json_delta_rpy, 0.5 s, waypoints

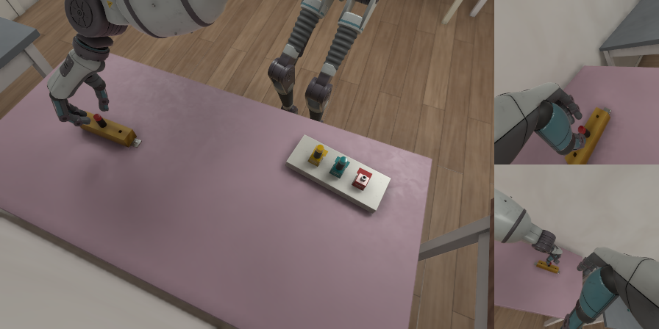R 625 -309 409, 0 0 -100, 100 0 0, 119, tips 21 -14 152, 30 130 154, 6 130 155. L 898 -189 98, 0 -1 -100, -96 27 0, 31, tips 21 -32 153, 33 -84 155, 9 -84 155. Camera 1023 396 648, -37 -29 -88, -60 80 -1

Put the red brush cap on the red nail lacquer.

{"right": {"position": {"x": 0.3, "y": 0.2, "z": -0.2}, "thumb": {"thumb_x": -0.1, "thumb_y": 0.0, "thumb_z": 0.0}}, "left": {"position": {"x": -1.0, "y": 0.0, "z": -25.3}, "rotation": {"roll": 0.1, "pitch": -0.1, "yaw": 0.0}, "grip": 0.11, "thumb": {"thumb_x": 0.2, "thumb_y": -8.9, "thumb_z": 0.0}, "index": {"index_x": 0.0, "index_y": 9.7, "index_z": 0.1}, "middle": {"middle_x": 0.0, "middle_y": 10.1, "middle_z": 0.0}}}
